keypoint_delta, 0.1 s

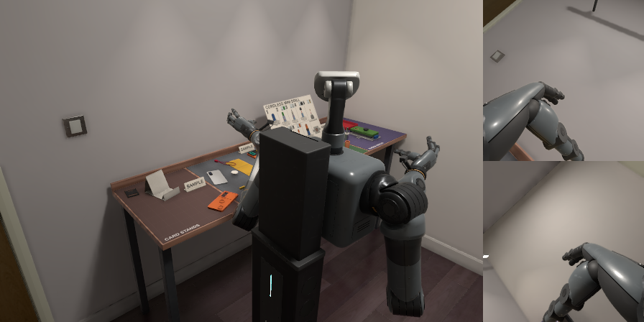R 630 471 1142, -4 -8 100, 95 -32 1, 96, tips 17 -13 122, 29 106 123, 6 107 125, -18 107 121. L 2 470 1533, 2 2 100, 91 42 -3, 96, tips 17 13 122, 29 -106 123, 6 -107 125, -18 -107 121. Base. Camera 793, -1 41 91, 100 1 0

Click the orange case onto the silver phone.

R500500500 L500500500 B509501569
